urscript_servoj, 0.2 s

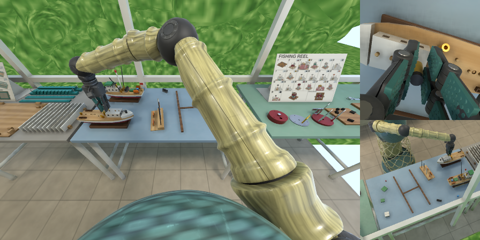R joints 118 -13 59 66 -48 -72 -106, 749 334 964, 0 0 -100, 17 99 0, 15. Torso joints 556. Base. Camera 131 -13 1408, 70 -12 -71, -16 -99 0
servoj([2.0557, -0.2299, 1.0325, 1.1441, -0.8353, -1.2542, -1.8558])
rq_move(221)
set_torso([0.556])
set_base([0.000, 0.000, 0.0000])

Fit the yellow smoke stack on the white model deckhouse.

servoj([2.0522, -0.2293, 1.0294, 1.1416, -0.8363, -1.2528, -1.8588])
rq_move(255)
set_base([0.000, 0.000, -0.0003])
